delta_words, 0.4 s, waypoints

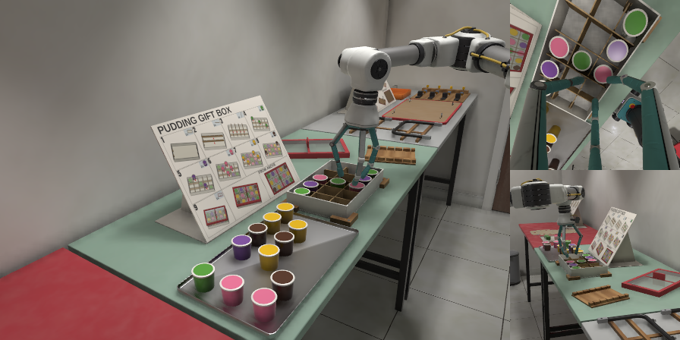R 250 402 948, -7 100 5, 82 9 -57, 52, tips 0 -32 200, 28 16 200, -27 16 199. Base. Camera 482, -1 37 93, 100 4 0

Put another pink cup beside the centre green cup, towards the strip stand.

R left 107 up 5 near 133 tipnear 1 tipright 1 open 1t500500500i500500500m500500500 B500500500
